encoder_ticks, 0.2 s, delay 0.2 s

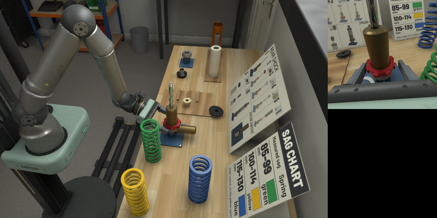R joints -28 35 7 138 -134 68 -8, 521 146 72, 93 -17 -33, -18 -98 0, 79. Torso joints 459. Camera 667 -542 800, -17 72 -68, 98 19 -4
1735,2449,2125,3619,524,2827,1956,79,459

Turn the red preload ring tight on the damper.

1755,2466,2109,3555,504,2784,1929,79,459
